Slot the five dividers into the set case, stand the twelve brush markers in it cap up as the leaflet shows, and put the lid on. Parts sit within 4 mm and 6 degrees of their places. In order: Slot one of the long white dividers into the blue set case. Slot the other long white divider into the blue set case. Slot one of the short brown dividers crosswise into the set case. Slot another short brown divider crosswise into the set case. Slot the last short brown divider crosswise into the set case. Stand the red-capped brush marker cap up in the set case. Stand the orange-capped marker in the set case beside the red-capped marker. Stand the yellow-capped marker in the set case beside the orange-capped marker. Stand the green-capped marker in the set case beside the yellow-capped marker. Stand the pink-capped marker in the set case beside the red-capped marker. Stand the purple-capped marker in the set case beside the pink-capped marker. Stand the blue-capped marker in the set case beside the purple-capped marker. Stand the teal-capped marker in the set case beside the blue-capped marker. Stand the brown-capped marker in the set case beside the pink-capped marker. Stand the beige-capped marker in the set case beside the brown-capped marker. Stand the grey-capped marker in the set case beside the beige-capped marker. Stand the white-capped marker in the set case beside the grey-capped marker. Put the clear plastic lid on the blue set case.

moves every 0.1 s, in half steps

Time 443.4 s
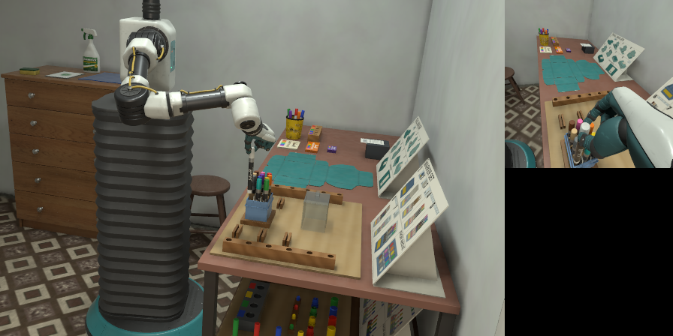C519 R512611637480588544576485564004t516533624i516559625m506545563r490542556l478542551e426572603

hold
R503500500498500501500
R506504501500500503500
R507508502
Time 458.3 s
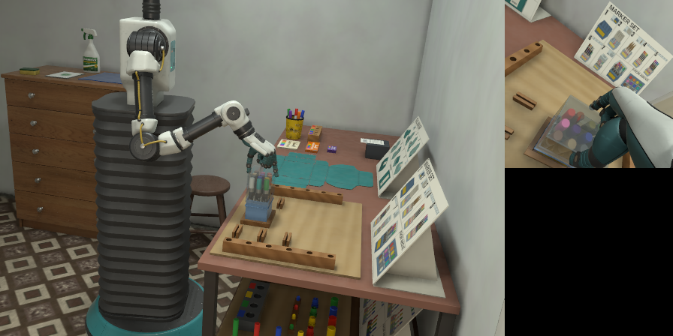C519 R522632646502600507598499479053t515502625i515595627m506545562r490543556l478542551e425619650

R497508502
R497510502
R500510503
R501508502
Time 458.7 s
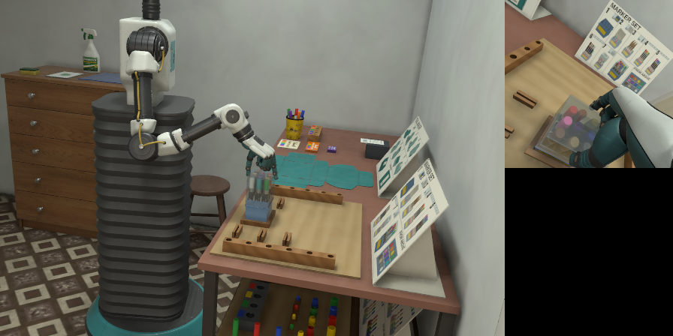C519 R521635646503600507598499479053t515502625i515595627m506545562r490543556l478542551e424619651

R500508503
R500508503
R501496502
R501496502
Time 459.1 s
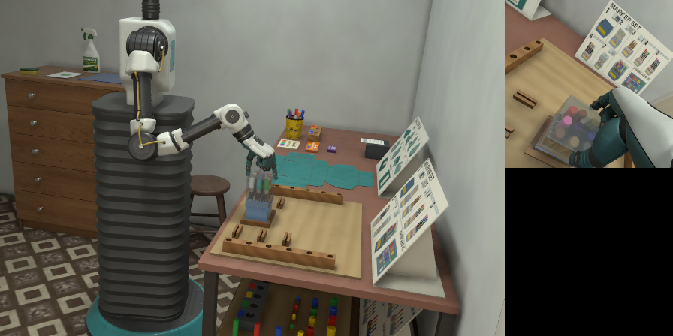C519 R521635646503600507598499479053t515502625i515595627m506545562r490543556l478542551e423619651

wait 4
Rt500505500i500496501
Rt501500500i500501500
Rt500498500i500502499
hold
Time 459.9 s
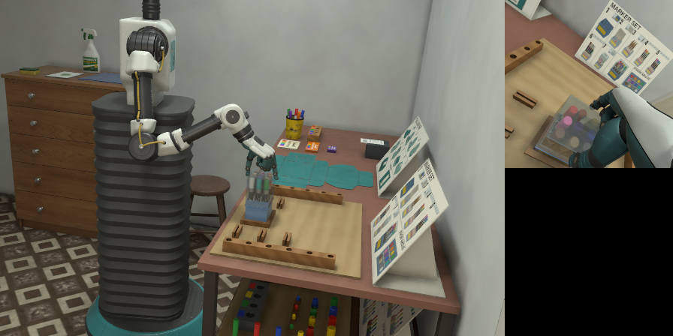C519 R521635646502600507598499479055t516500625i515596627m506545562r490543556l478542551e423619651

hold
R500498503
R500490503i500503499
R500476503
